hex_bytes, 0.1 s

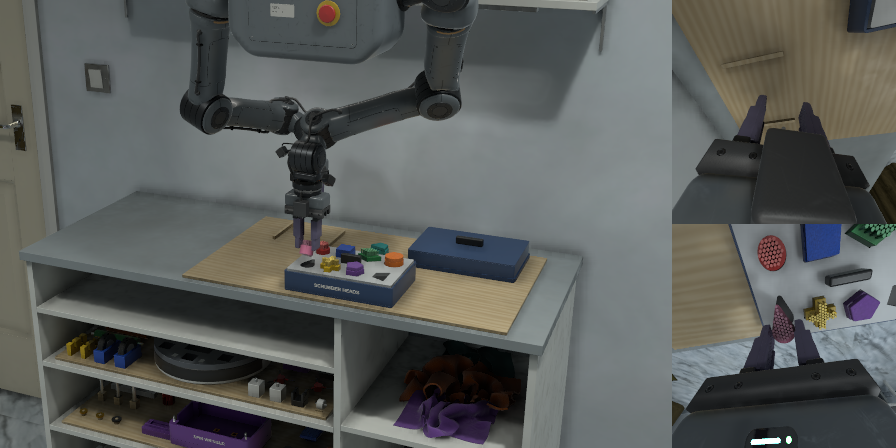R -61 810 2086, 0 100 0, 92 0 -38, 31. L -63 813 2359, 0 100 0, -69 0 -72, 48. Base. Camera 928, 0 34 94, 100 -1 0

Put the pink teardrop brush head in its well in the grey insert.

8027FA84B7F87FD7FDFFF8008008008008008007CB800800800
